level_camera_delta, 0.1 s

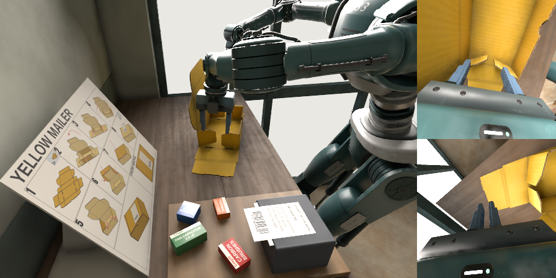R 91 381 1030, -1 100 -1, -26 -1 -96, 12. L 11 403 711, -2 100 6, 97 3 -22, 68. Base. Camera 1296, -1 53 85, 100 3 0

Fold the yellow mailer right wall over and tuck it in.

R505535532501495501500 L501512499499500497501 B500500500
